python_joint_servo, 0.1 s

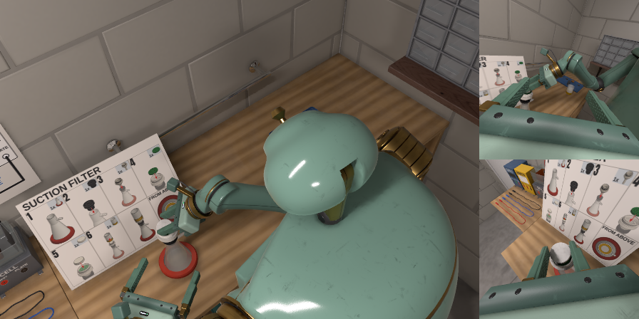R joints 27 4 -48 109 34 -85 -140, 460 74 220, 59 49 -64, 64 -76 1, 39. L joints -31 38 18 142 -83 57 -78, 290 176 341, 43 -90 -7, -90 -43 3, 110. Torso joints 430. Camera -132 327 1187, 47 -43 -77, -73 -68 -7
right.servo_j([0.473, 0.071, -0.842, 1.896, 0.593, -1.490, -2.446])
right.gripper.move(0.039)
left.servo_j([-0.543, 0.657, 0.320, 2.473, -1.443, 0.989, -1.360])
left.gripper.move(0.110)
torso.move(0.430)

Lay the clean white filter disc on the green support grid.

right.servo_j([0.467, 0.085, -0.851, 1.882, 0.581, -1.452, -2.458])
right.gripper.move(0.036)
